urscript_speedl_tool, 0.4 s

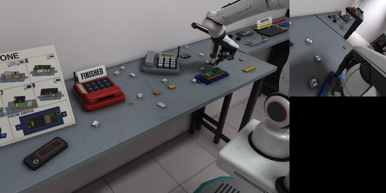R 386 569 1138, -1 100 3, 76 -1 64, 0, tips 24 51 155, 26 79 157, 9 64 89, -14 61 80, -31 59 72. Base. Camera 616, 1 56 83, 100 -2 0

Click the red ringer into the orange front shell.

speedl(in_tool([-0.094, -0.017, 0.016, 0.00, 0.00, 0.18]), a=5)
rq_move(255)
set_thumb([0.000, 0.000, 0.000])
set_index([0.000, 0.000, 0.000])
set_middle([0.000, 0.000, 0.000])
set_ring([0.000, 0.000, 0.000])
set_little([0.000, 0.000, 0.000])
set_base([0.000, 0.000, 0.000])
